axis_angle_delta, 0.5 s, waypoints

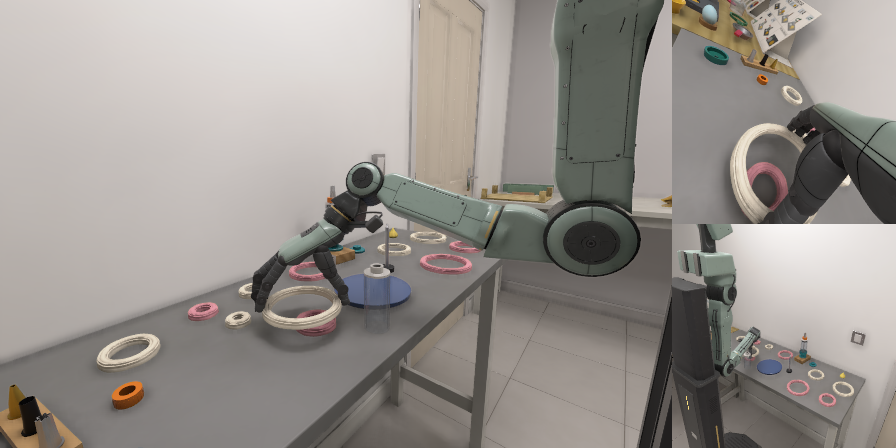R 431 194 51, 4 6 -100, 59 80 7, 115, tips 19 -27 139, 27 134 144, 5 135 145, -16 129 144. Camera -10 541 329, 68 -70 -22, -72 -70 -3

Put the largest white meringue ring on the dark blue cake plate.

position: 1.7 -11.9 -0.1; rotation: -0.18 -0.02 0.98 3.5; thumb: -0.1 0.2 0.1; index: 0.0 -0.7 0.3; middle: 0.0 -0.5 0.1; ring: 0.0 -0.2 0.1
